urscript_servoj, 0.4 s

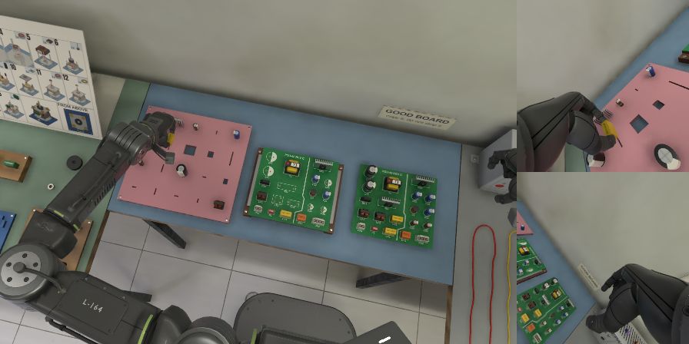R joints 153 59 -122 121 103 -69 44, 439 -199 356, 0 0 -100, 97 26 0, 29, tips 13 10 104, 12 68 105, 6 37 63, -8 34 56, -18 32 50. L joints 101 86 -114 101 77 -41 18, 499 448 83, 0 0 -100, -100 6 0, 11, tips 13 -23 104, 13 -56 105, 6 -36 56, -8 -34 51, -18 -33 46. Torso joints 670. Base. Camera 152 145 1009, 31 7 -95, 22 -98 0
servoj([2.6707, 1.0301, -2.1220, 2.1164, 1.7900, -1.2006, 0.7682]) # right
rq_move(162) # right
set_thumb([0.013, 0.010, 0.104]) # right
set_index([0.012, 0.068, 0.105]) # right
set_middle([0.006, 0.037, 0.063]) # right
set_ring([-0.008, 0.034, 0.056]) # right
set_little([-0.018, 0.032, 0.050]) # right
servoj([1.7565, 1.4994, -1.9845, 1.7705, 1.3442, -0.7171, 0.3137]) # left
rq_move(221) # left
set_thumb([0.013, -0.023, 0.104]) # left
set_index([0.013, -0.056, 0.105]) # left
set_middle([0.006, -0.036, 0.056]) # left
set_ring([-0.008, -0.034, 0.051]) # left
set_little([-0.018, -0.033, 0.046]) # left
set_torso([0.670])
set_base([0.000, 0.000, 0.0000])

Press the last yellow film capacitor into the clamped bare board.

set_middle([0.006, 0.037, 0.062]) # right
set_ring([-0.008, 0.034, 0.055]) # right
set_little([-0.018, 0.033, 0.050]) # right
servoj([1.7216, 1.4458, -1.9304, 1.9784, 1.5867, -0.7240, -0.1325]) # left
rq_move(255) # left
set_thumb([0.014, -0.036, 0.100]) # left
set_index([0.015, -0.043, 0.101]) # left
set_middle([0.006, -0.037, 0.053]) # left
set_ring([-0.008, -0.035, 0.048]) # left
set_little([-0.018, -0.034, 0.043]) # left
set_base([0.000, 0.000, 0.0002])
